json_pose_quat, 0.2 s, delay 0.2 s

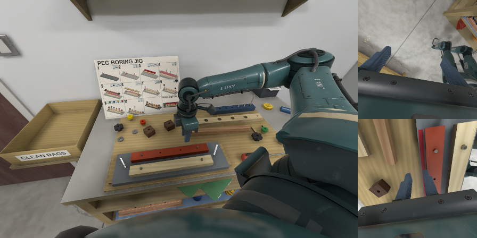R 377 -286 80, 0 1 -100, -94 35 0, 25. L 271 513 289, 0 0 -100, 0 -100 0, 110. Base. Head -36 42. Camera 97 -49 501, 60 -44 -67, -59 -81 0
{"right": {"position": [0.377, -0.286, 0.080], "rotation": [0.002, -0.569, 0.822, 0.002], "gripper": 0.025}, "left": {"position": [0.271, 0.513, 0.289], "rotation": [0.000, 1.000, 0.000, 0.000], "gripper": 0.110}, "base": [0.000, 0.000, 0.000], "head": [-0.626, 0.731]}

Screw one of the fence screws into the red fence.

{"right": {"position": [0.384, -0.385, 0.080], "rotation": [-0.001, -0.611, 0.792, 0.002]}, "left": {"position": [0.271, 0.514, 0.289]}}
